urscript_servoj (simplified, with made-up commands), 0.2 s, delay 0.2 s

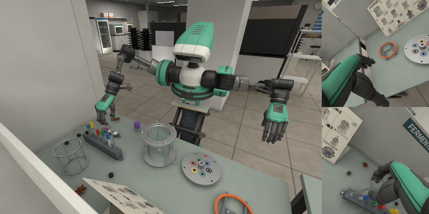R joints -32 134 40 97 92 -50 51, 607 -259 269, 1 0 -100, 100 -8 1, 26, tips 15 26 124, 23 67 125, 7 68 125, -10 40 66, -22 39 60. L joints 116 122 -84 132 91 -75 10, 339 440 263, 0 0 -100, -100 0 0, 96, tips 15 12 123, 21 -106 124, 4 -106 125, -13 -107 122, -28 -104 102. Torso joints 215. Base. Camera 1018 256 703, -76 -40 -51, -46 89 -1
right: servoj([-0.5520, 2.3348, 0.6953, 1.6941, 1.6046, -0.8715, 0.8855])
right: rq_move(186)
right: set_thumb([0.015, 0.026, 0.124])
right: set_index([0.023, 0.067, 0.125])
right: set_middle([0.007, 0.068, 0.125])
right: set_ring([-0.010, 0.040, 0.066])
right: set_little([-0.022, 0.039, 0.060])
left: servoj([2.0254, 2.1276, -1.4609, 2.3008, 1.5869, -1.3075, 0.1810])
left: rq_move(0)
left: set_thumb([0.015, 0.012, 0.123])
left: set_index([0.021, -0.106, 0.124])
left: set_middle([0.004, -0.106, 0.125])
left: set_ring([-0.013, -0.107, 0.122])
left: set_little([-0.028, -0.104, 0.102])
set_torso([0.215])
set_base([0.000, 0.000, 0.0000])

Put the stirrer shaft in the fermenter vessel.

right: servoj([-0.5921, 2.3347, 0.6604, 1.7224, 1.5330, -0.8097, 0.9532])
right: rq_move(185)
right: set_thumb([0.015, 0.027, 0.124])
right: set_index([0.023, 0.067, 0.126])
right: set_middle([0.007, 0.067, 0.125])
right: set_little([-0.021, 0.039, 0.060])
set_base([0.000, 0.000, 0.0001])
